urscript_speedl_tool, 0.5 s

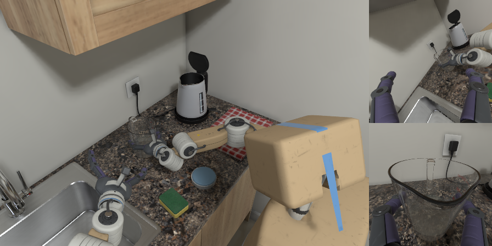R -186 747 846, -55 24 80, 82 -1 57, 103, tips 0 -57 147, 0 62 148. L -200 571 536, -12 17 98, 87 49 2, 126, tips 0 81 142, 0 -81 143. Camera 829, -1 62 78, 100 1 0

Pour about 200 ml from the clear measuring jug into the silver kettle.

speedl(in_tool([0.019, 0.002, -0.005, 0.46, 0.00, -0.12]), a=5) # right
rq_move(77) # right
set_thumb([0.000, 0.000, 0.000]) # right
set_index([0.000, 0.000, 0.000]) # right
speedl(in_tool([0.000, 0.000, 0.000, 0.00, 0.00, 0.00]), a=5) # left
rq_move(0) # left
set_thumb([0.000, 0.000, 0.000]) # left
set_index([0.000, 0.000, 0.000]) # left
